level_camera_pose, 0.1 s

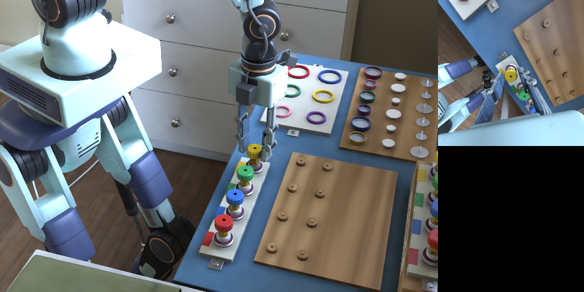R 74 797 1009, 1 100 0, 82 -1 -57, 39. Base. Camera 873, 0 62 78, 100 0 0
R518699502501600500582499443039 B500500500

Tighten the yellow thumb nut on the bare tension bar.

R518699502501600500595499468021
